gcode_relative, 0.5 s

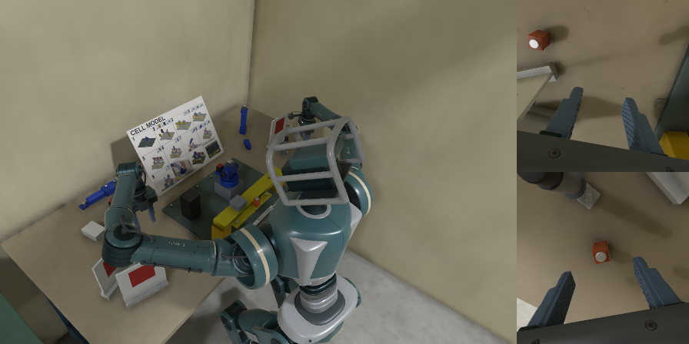R 549 -539 75, -1 -1 -100, 91 -41 0, 68. L 439 356 122, -20 -2 -98, 9 -100 0, 46. Base. Camera -337 567 1029, 55 -51 -65, -62 -78 9

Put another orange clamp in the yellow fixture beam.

T2 G91 G1 X1.8 Y91.5 Z-35.7 A-0.2 B4.9 C-1.6 S46.4
